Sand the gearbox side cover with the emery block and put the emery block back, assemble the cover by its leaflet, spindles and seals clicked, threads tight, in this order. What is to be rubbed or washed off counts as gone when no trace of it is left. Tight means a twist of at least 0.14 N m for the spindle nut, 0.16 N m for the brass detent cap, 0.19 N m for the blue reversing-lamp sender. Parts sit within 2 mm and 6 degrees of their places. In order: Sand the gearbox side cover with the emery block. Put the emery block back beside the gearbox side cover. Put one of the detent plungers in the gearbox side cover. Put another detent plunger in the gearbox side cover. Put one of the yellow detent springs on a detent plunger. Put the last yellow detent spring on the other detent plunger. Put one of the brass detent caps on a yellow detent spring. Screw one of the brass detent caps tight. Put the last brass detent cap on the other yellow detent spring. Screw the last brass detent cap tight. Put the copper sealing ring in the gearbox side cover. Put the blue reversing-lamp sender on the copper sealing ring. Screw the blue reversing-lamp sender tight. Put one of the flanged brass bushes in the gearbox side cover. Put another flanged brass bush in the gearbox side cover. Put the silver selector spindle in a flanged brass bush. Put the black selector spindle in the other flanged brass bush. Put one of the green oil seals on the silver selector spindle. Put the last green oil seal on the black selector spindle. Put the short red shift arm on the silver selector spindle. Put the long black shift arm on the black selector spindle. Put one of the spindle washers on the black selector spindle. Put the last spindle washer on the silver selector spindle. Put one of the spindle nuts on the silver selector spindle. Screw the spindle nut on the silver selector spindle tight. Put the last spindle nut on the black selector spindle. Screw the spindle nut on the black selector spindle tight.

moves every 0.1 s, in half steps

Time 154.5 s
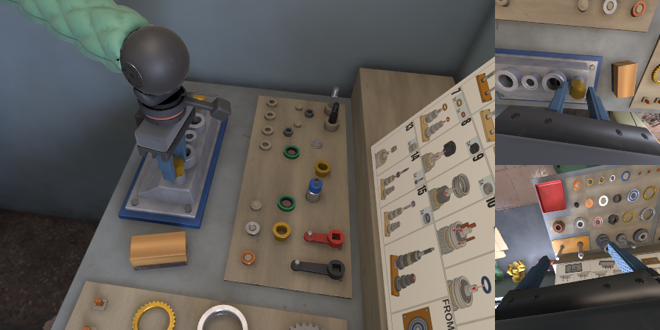C549 R477551199500600500506500600110e429511083 L471626360500600500478500402035e364561427

L497496500500394500500
L496496498500396500500
L496496498500396500500
L499496498500394500500
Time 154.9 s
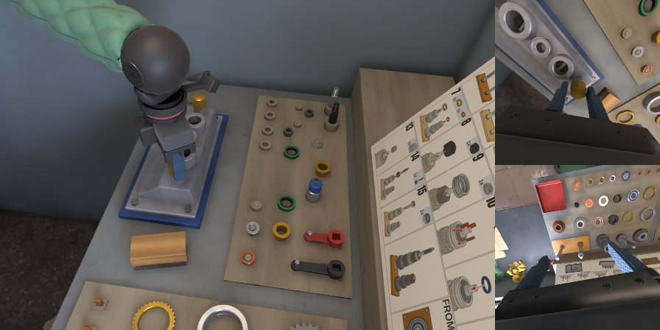C549 R477551199500600500506500600110e429511082 L470626360499600500546500411035e364561427

L499496498500394500500
L497498500500394500500
L497498500502396499500
L496496498502394499500
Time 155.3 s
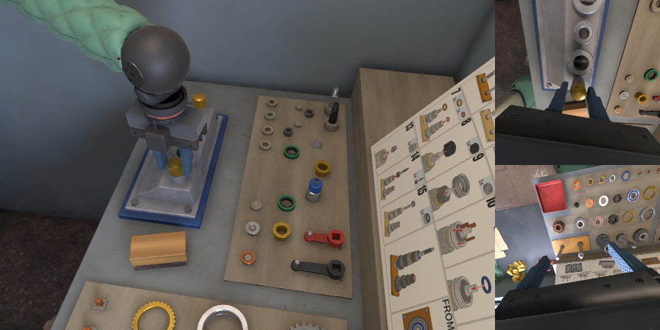C549 R477551199500600500506500600110e429511082 L471627360500600500598500481035e363561427

L497496497500394500500
L499496498500394500500
L497496500500392500500
L497496500500394500500
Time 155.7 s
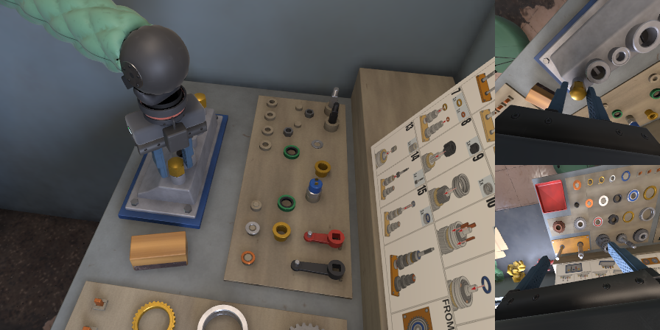C549 R477551199500600500506500600110e429511082 L471626360500600500581500558035e363562427

L497496500500394500500
L496496498500392500500
L496496498500394500500
L499496498500394500500
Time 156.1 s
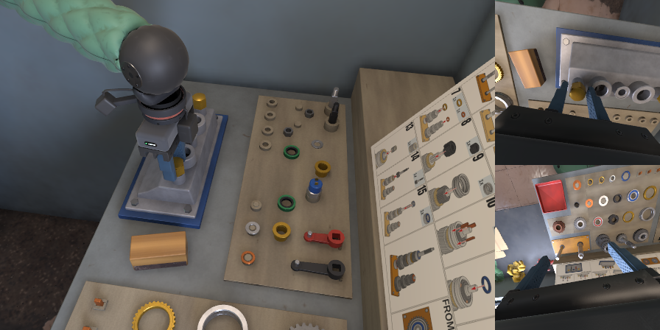C549 R477551199500600500506500600110e429511083 L470626360500600500514500599035e363563427

L499498498500394500500
L497498500500392500500e508534494
L496496501500394500500
L497496500500392500500
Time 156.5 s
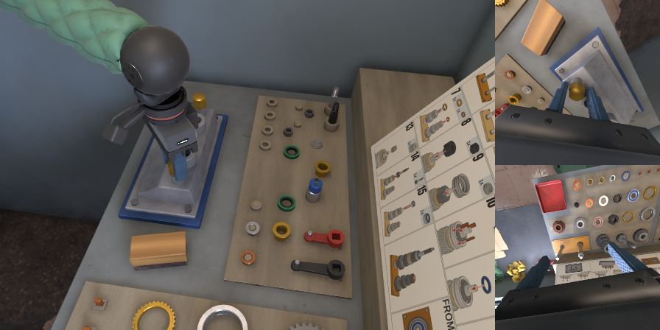C549 R477551199500600500506500600110e429512083 L471627360500600500447500585035e363565426

L497496500500392500500
L496498498500394500500
L496496498500394500500
L499496498502400499500
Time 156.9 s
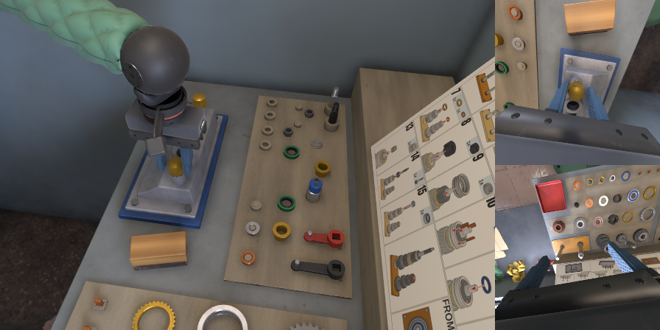C549 R477551199500600500506500600110e429511083 L470627360500600500402500520035e363566426

L499496498502438499500
hold
hold
L497496500500500500500
L497496500500500500465
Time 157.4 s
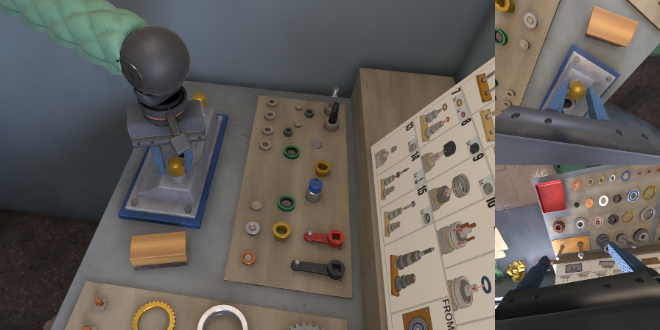C549 R477551199500600500506500600110e429511083 L471626360500600500401500483035e363568426

hold
hold
hold
L494496500500508500500
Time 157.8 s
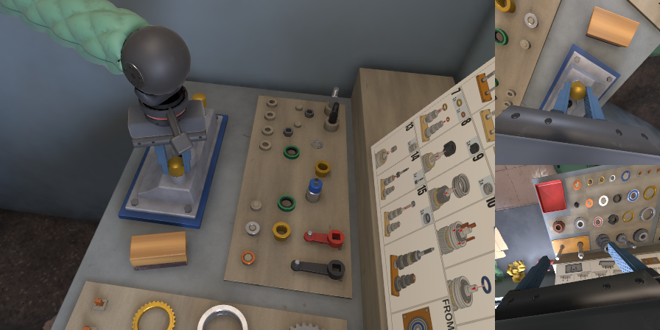C549 R477551199500600500506500600110e429511082 L471626360500600500401500483025e363567426

L494496500500544500500
L494496500500584500500
L494496500500606500500
L494496500500610500500
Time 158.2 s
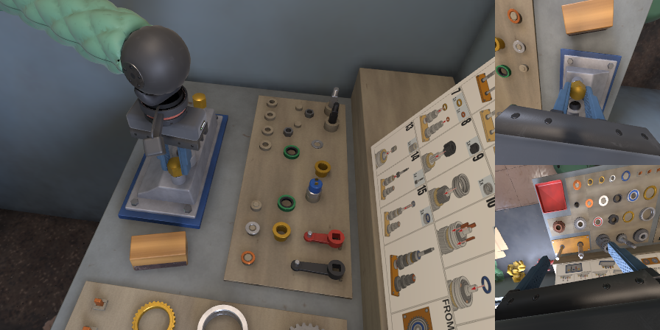C549 R477551199500600500506500600110e429511082 L471626360500600500406500535025e363566426

L494496500500606500500
L494496500500606500500
L494496500500610500500
L493496498500610500500
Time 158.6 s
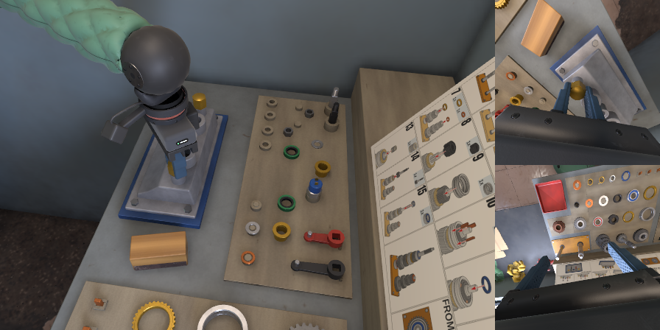C549 R477551199500600500506500600110e429511082 L471626360500600500459500591025e363564426

L493496498500610500500
L493496498500610500500
L493496498500608500500
L493496498500610500500
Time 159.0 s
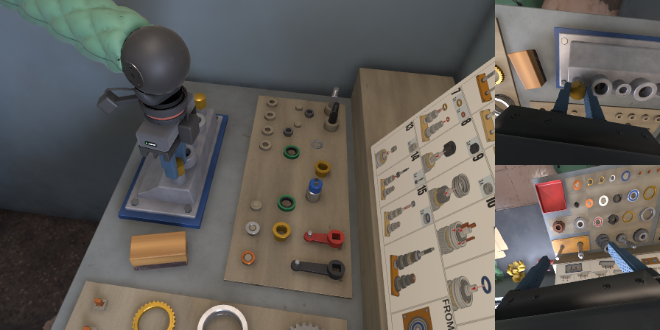C549 R477551199500600500506500600110e429511082 L471627360500600500538500592025e363563427

L493496498500608500500
L494496500500608500500
L494496500500610500500
L493496498500608500500
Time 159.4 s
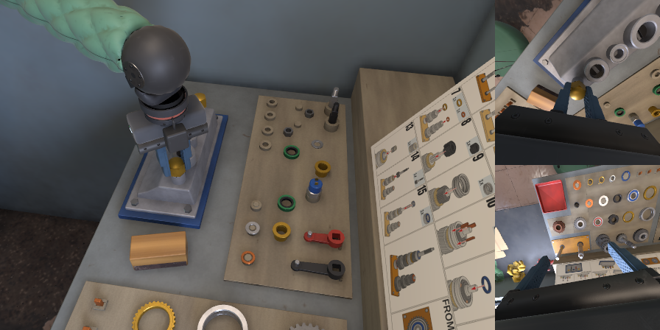C549 R477551199500600500506500600110e429511082 L471627360500600500593500536025e363562427

L493496498500606500500
L493494498500610500500
L493494498500608500500
L493494498500608500500
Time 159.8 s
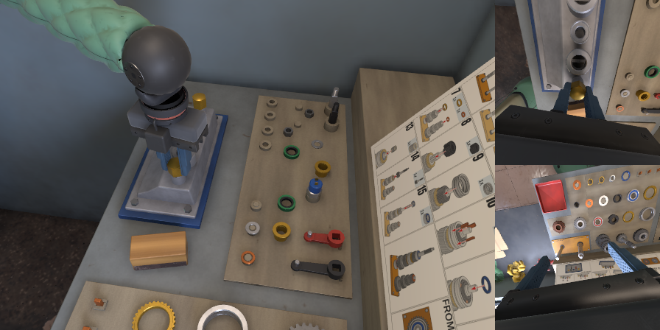C549 R477551199500600500506500600110e429511082 L471627360500600500595500468025e364562427

L494494500500610500500
L494494500500610500500
L494494500500610500500
L494494500500610500500
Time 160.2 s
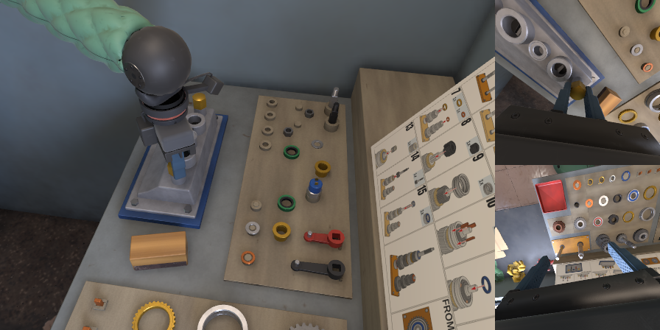C549 R477551199500600500506500600110e429511082 L471627360500600500542500409025e364561427

L494494500500608500500
L494494500500602500500
L494494500500564500500
L494494500500524500500
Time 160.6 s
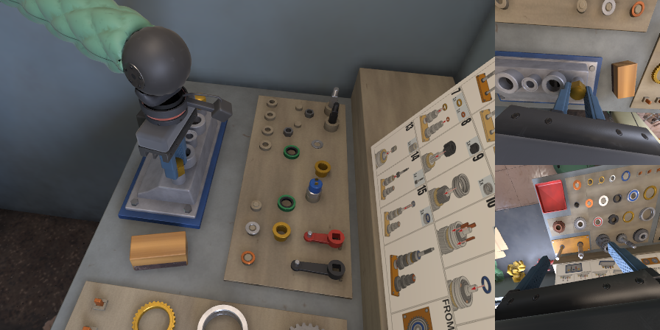C549 R477551199500600500506500600110e429511082 L471627360500600500469500405025e364561427

hold
hold
L494494500500500500510
hold
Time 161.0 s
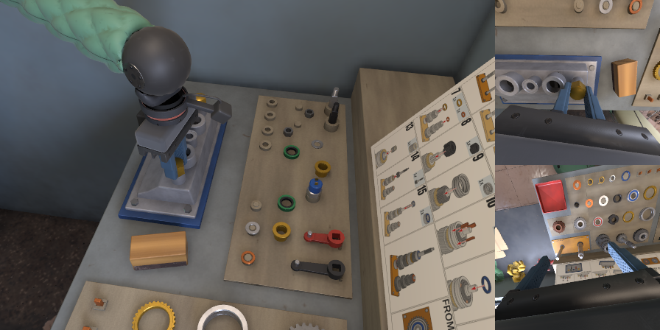C549 R477551199500600500506500600110e429511082 L471627360500600500465500406025e364561427

hold
hold
L499498498500494500500
L499498498500456500500
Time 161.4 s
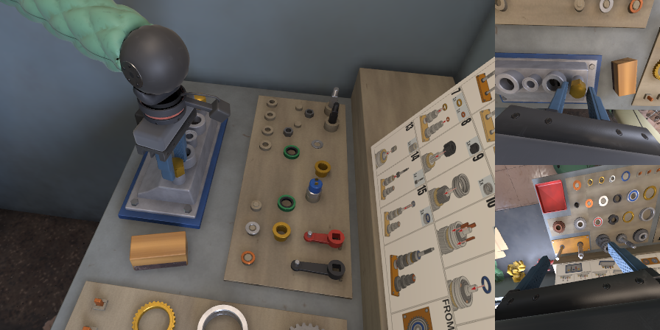C549 R477551199500600500506500600110e429511083 L470626360500600500467500406035e364561427

L499496498500416500500
L496496498500398500500
L496496498500394500500
L497496500500392500500
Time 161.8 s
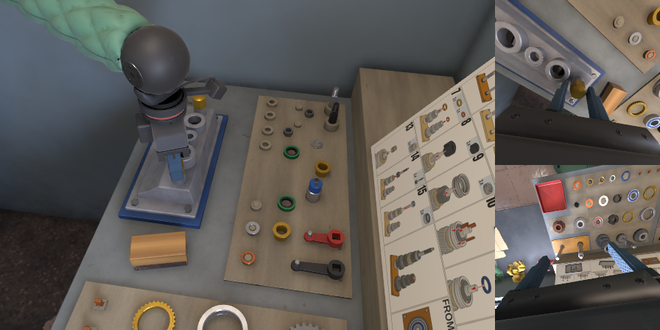C549 R477551199500600500506500600110e429511083 L470626360500600500537500407035e364561427

L499496498500394500500
L499496498500394500500
L497496500500392500500
L496496498501394502500
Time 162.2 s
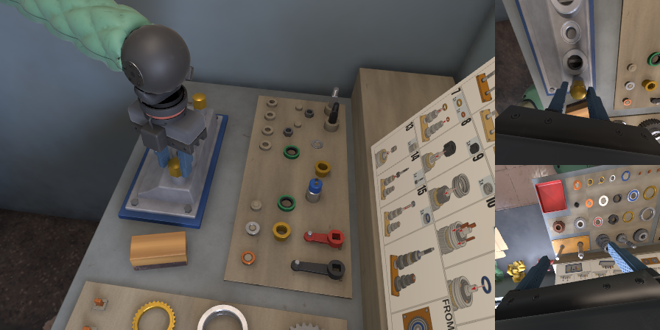C549 R477551199500600500506500600110e429511083 L471626360500600499593500462035e363561427

L496496498501394502500
L499498498500392500500
L499498498502394499500
L497496500502396499500
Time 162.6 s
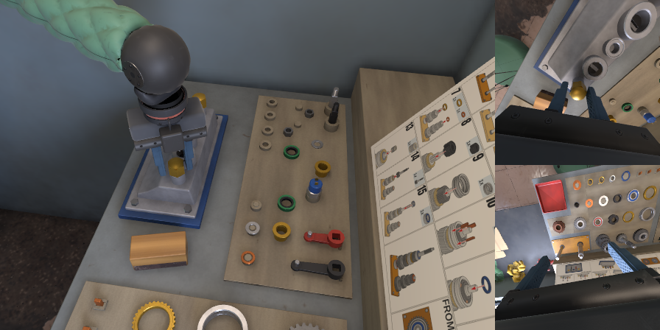C549 R477551199500600500506500600110e429511083 L471627360500600499595500532035e363562427

L497496500500396500500
L496496498500394500500
L497496497500394500500
L499496498500392500500e508534494
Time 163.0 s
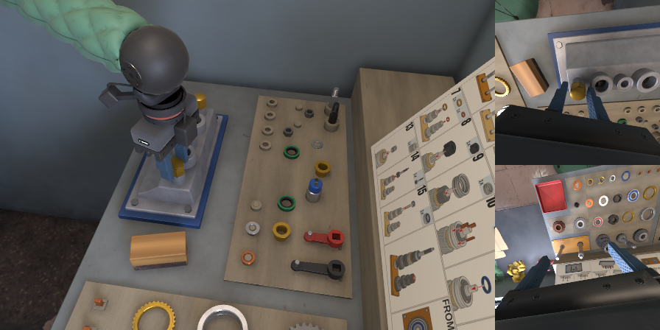C549 R477551199500600500506500600110e429511083 L471626360500600500544500590035e363563427

L497496500500394500500
L497496500500394500500
L497496500500392500500
L497496500500394500500
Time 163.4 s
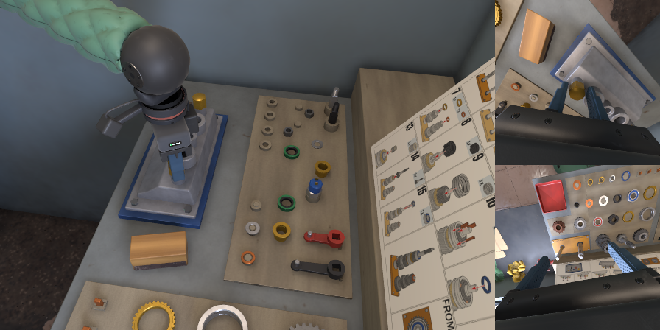C549 R477551199500600500506500600110e429511083 L471626360500600500456500590035e363565426

L497496500500394500500
L496498498500392500500
L496498498500394500500
L497496500502392499500
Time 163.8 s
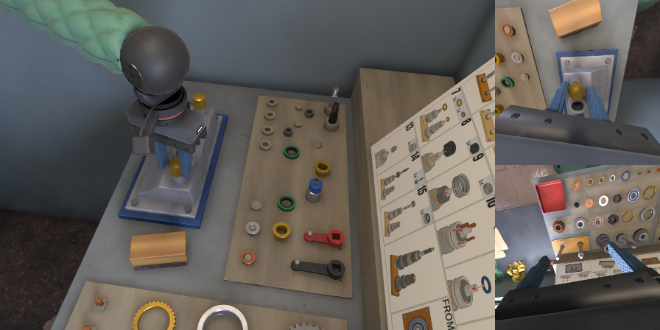C549 R477551199500600500506500600110e429511083 L471627360500600500409500541035e363566426

L497496500502400499500
L496496498500440500500
L496496498500476500500
hold
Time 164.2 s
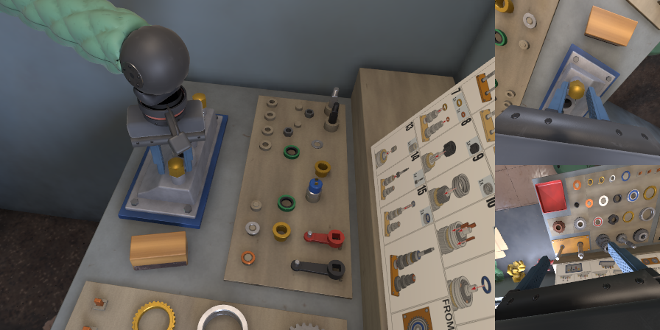C549 R477551199500600500506500600110e429511083 L471626360500600500401500483035e363567426

hold
L497496500500500500465
hold
hold
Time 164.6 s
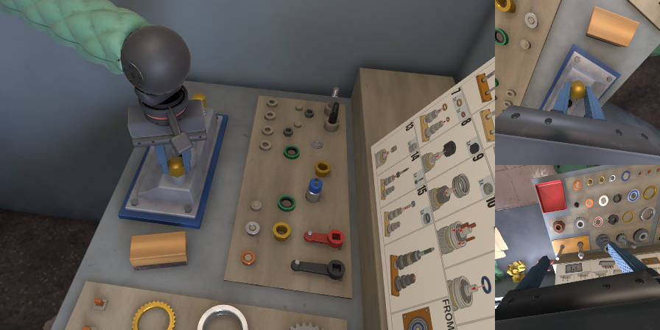C549 R477551199500600500506500600110e429511082 L471626360500600500401500483026e363567426

hold
L493498498500508500500
L493498498500546500500
L493498498500586500500
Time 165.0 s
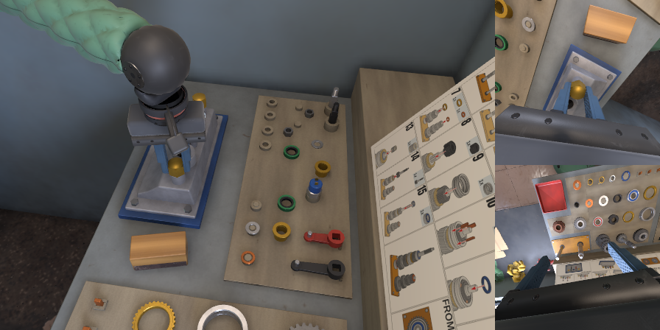C549 R477551199500600500506500600110e429511082 L471626360500600500401500490025e363566426

L493498498500604500500
L493496498500610500500
L493496498500608500500
L493496498500610500500
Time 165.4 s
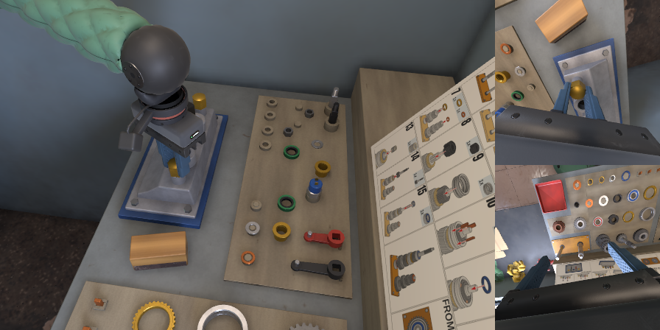C549 R477551199500600500506500600110e429511082 L471626360500600500428500569025e363565426

L493496498500610500500
L493496498500610500500
L493496498500610500500
L493496498500608500500
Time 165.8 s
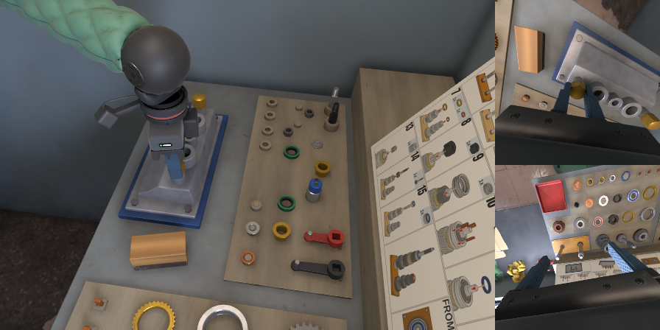C549 R477551199500600500506500600110e429511082 L471626360500600500501500600025e363563426

L493496498500608500500
L493496498500610500500
L493496498500608500500
L493496498500610500500
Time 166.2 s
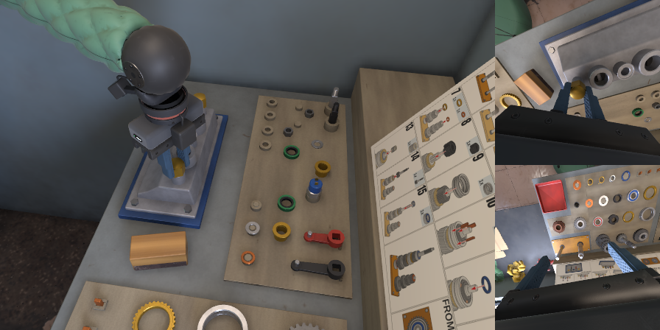C549 R477551199500600500506500600110e429511082 L471626360500600500572500569025e363562427

L494496500500612500500
L494496500500608500500
L494496500500610500500
L494496500500610500500
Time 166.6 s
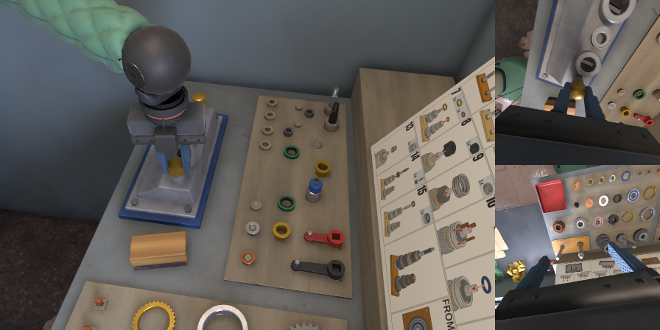C549 R477551199500600500506500600110e429511082 L471627360500600500600500504025e364562427

L494496500500608500500
L494496500500608500500
L494496500500608500500
L494496500500602500500
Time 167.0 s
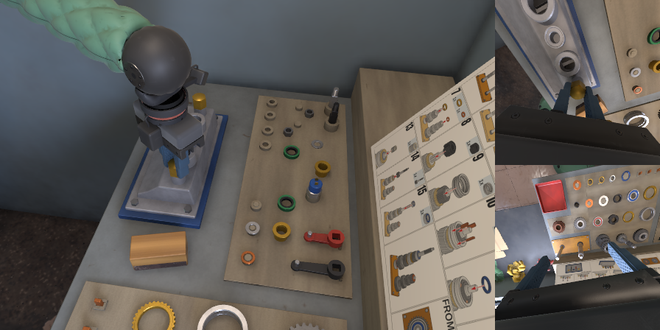C549 R477551199500600500506500600110e429511082 L471627360500600500565500424025e364561427

L494496500500566500500
L494496500500526500500
hold
hold
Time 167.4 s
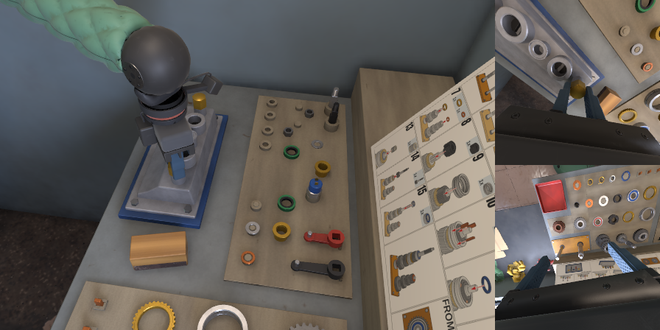C549 R477551199500600500506500600110e429511083 L471627360500600500542500409027e364561427

L496496501500504500508
hold
hold
hold
